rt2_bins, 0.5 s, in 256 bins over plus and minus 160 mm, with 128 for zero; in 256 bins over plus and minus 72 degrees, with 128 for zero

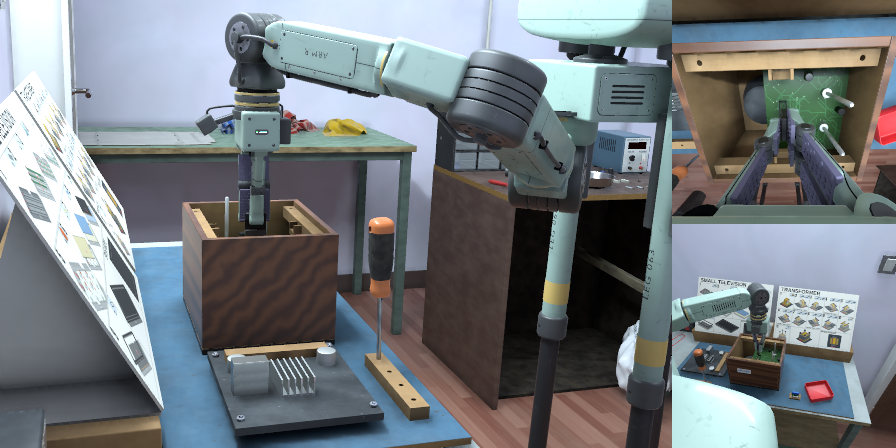R 683 -17 178, 0 0 -100, 0 -100 0, 8. Base. Camera 869 1120 441, -25 -94 -24, -97 25 4

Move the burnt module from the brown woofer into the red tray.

0 118 65 175 128 128 108 254 128 128 128
